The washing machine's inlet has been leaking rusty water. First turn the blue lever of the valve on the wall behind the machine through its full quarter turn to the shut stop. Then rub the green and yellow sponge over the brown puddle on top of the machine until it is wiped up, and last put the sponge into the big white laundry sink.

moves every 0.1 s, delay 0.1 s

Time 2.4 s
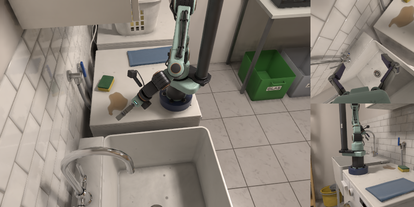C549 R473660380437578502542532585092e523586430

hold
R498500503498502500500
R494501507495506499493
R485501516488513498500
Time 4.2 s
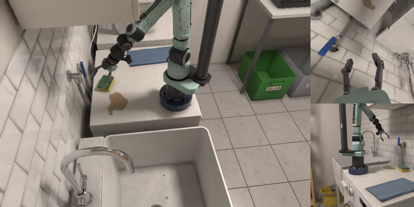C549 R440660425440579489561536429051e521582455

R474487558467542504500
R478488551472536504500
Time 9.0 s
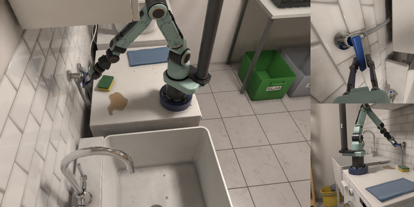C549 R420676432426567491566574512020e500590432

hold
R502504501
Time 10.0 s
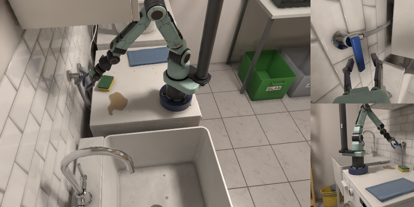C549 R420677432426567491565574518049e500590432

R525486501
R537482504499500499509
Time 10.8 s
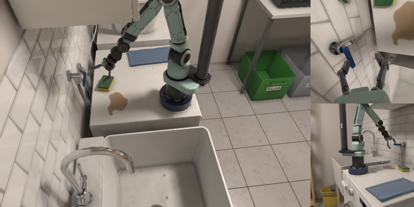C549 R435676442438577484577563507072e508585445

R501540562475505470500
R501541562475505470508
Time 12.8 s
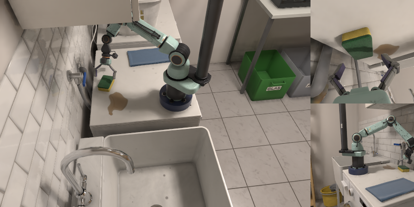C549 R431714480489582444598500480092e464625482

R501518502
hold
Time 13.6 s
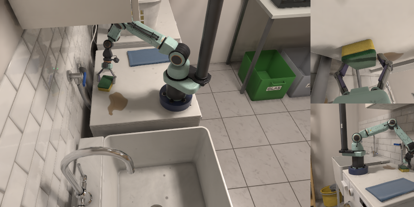C549 R431721481488582444598500479069e463630484

hold
hold
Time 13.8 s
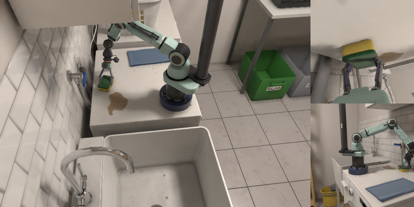C549 R431721481488582444598500479049e463630484

hold
hold
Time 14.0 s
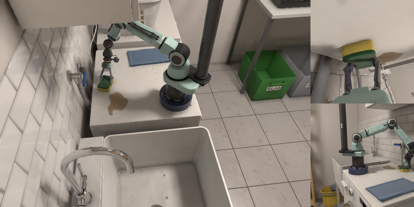C549 R431721481488582444598500479045e463630484

hold
R501496498
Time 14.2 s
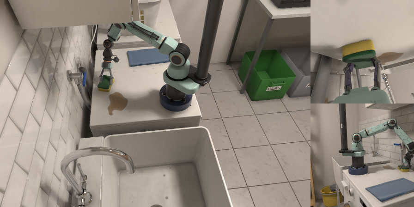C549 R431721481488582444598500479045e463630484

R502491494500501500500
R506486482500507500500
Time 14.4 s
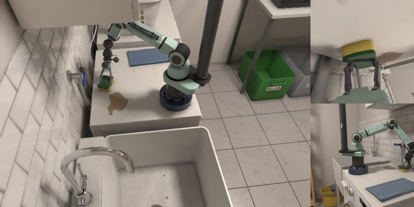C549 R431720481488582444598500479045e463630484

R511485470500514500500
R516493460500520500500
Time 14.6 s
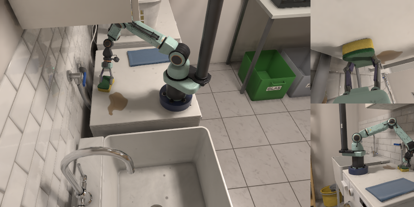C549 R432719480487582444598500478044e463628482

R518502457500522500500
R516511465500517499500
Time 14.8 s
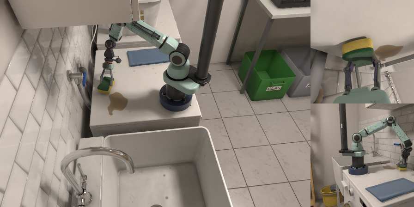C549 R434717473480582446594500467044e464621476

R511515477
R507512488500505499500
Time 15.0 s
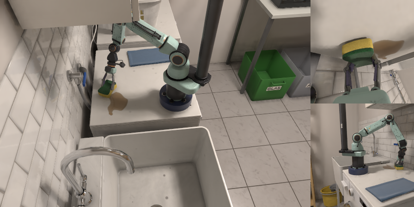C549 R437718467475582448591500458044e464620473

R503508495
hold
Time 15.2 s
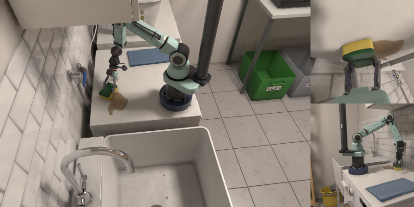C549 R437720466475582448590500456045e463620473

hold
hold
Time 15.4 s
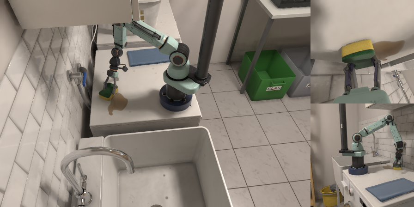C549 R438720466474582449589500455045e463621473

hold
R506502496
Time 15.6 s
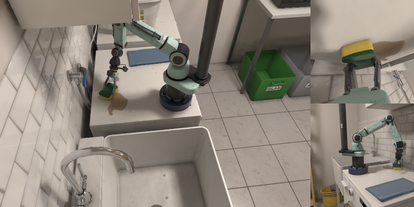C549 R438721465474582449589500455045e463621473

R512502493
R522501488
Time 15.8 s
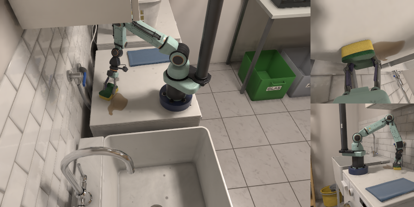C549 R438721465474582449589500455045e463621472

R531501484
R537501482
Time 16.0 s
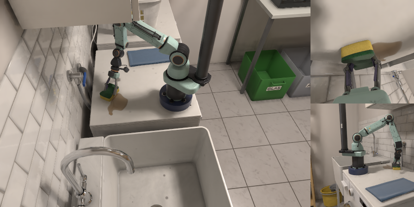C549 R440721464474582449589500455045e463620472

R540502480
R541502480
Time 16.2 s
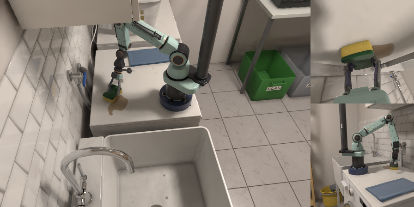C549 R445721462474582449589500455045e464619471

R540502478
R537501475
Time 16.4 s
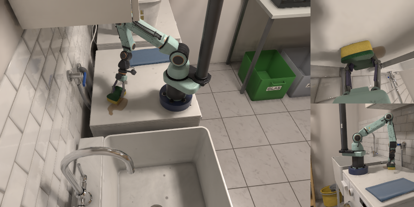C549 R451721459474582449589500455045e464618471

R531501471
R517501466
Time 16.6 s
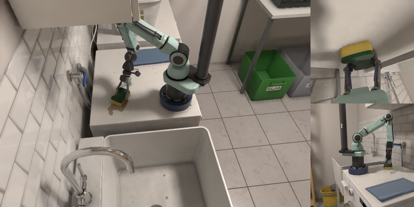C549 R458721455474582449589500455045e464618470

R501501464
R484501471
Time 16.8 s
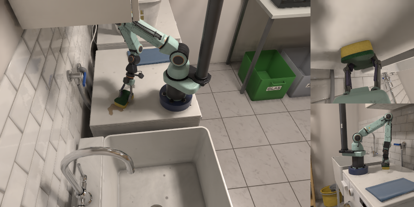C549 R460721451474582449589500455045e464618469

R472501481
R464501496
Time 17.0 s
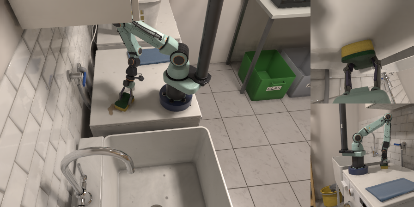C549 R460721446474582449589500455045e463617465

R460501507
R459501515
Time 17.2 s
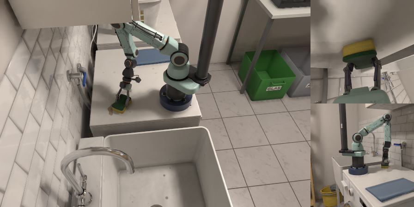C549 R455721444475582449589499455045e463617462

R458501518
R458501517
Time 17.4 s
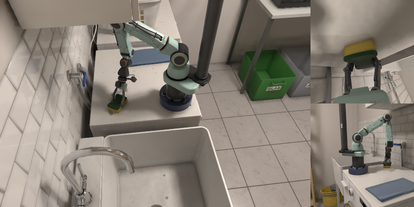C549 R449721446475582448589499455045e463617462

R461501511
R472501495
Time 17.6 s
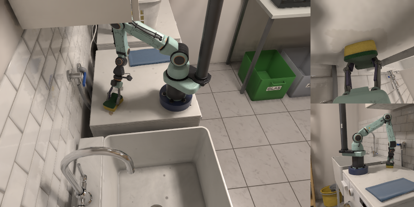C549 R444721448475582448589499455045e463618463

R485501479
R498501466
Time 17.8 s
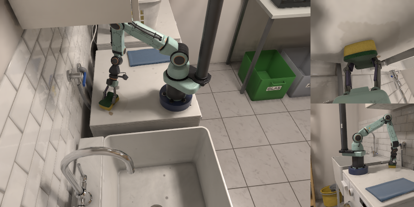C549 R438721449475582448589499455045e462618462

R508501461
R518501462
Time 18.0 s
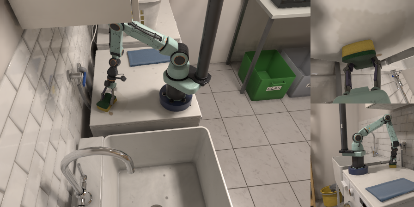C549 R437721445475582449589500455045e462618460

R527501468e502496477
R534501472e502496481
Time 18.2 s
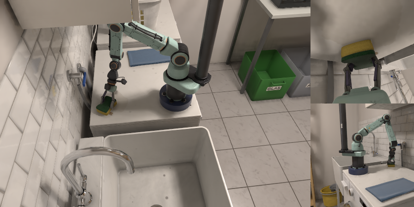C549 R439721440474582449589500455045e463617456

R539501476
R541501477
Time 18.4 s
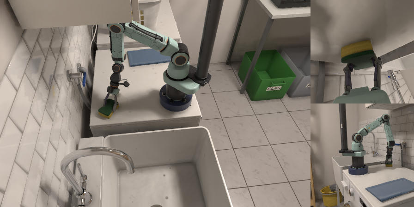C549 R445721435474582449589500455045e463616452

R540501479
R535501481
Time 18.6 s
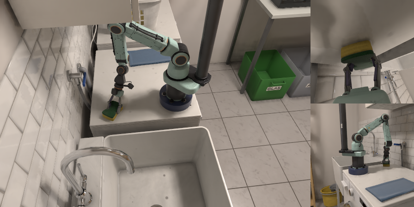C549 R449721432474582449589500455045e464616451

R528502485
R519502490
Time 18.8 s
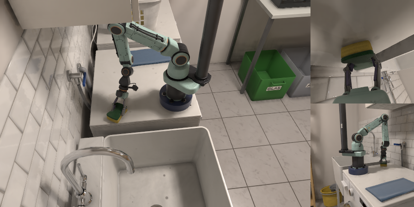C549 R455721429474582449589500455045e464616450

hold
hold
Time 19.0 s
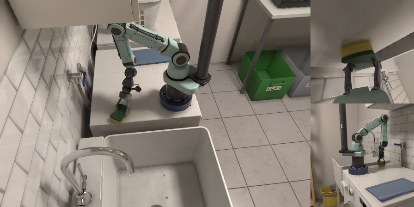C549 R458721427474582449589500455045e464616449

hold
hold
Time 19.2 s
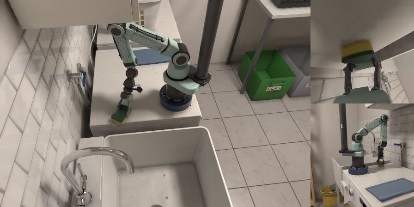C549 R459721427474582449589500455045e463616449

hold
R503496497501499497500
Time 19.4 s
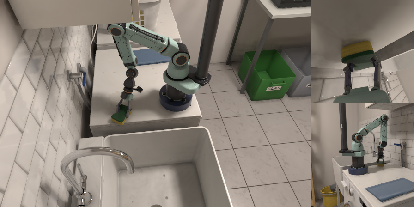C549 R459721427474582449589500455045e463616449

R505489494503498494500
R510475488505497489500
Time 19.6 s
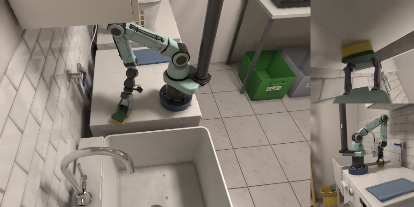C549 R459721427474582449589500455045e464616449

R514463481507495486500
R522457470508492486500
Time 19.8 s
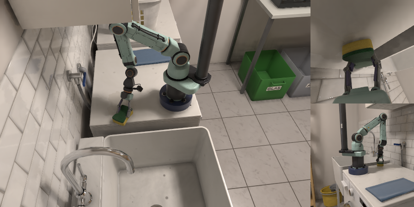C549 R461718426478584450590497456044e467612446

R530457460509489488500
R537467451508485492500
